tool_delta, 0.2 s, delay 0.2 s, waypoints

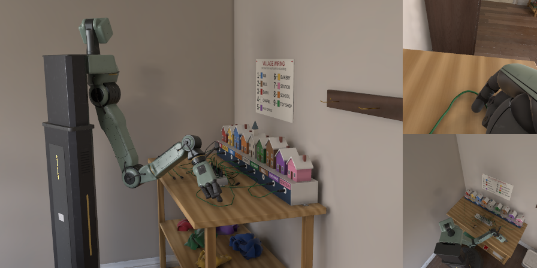R 72 585 1841, 44 88 17, 1 19 -98, 38, tips 20 17 139, 20 95 140, 8 53 89, -13 49 79. Base. Camera 613, 0 17 99, 100 2 0

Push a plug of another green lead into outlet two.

R493506509500500499501t500500500m500499500r500499500 B500500500
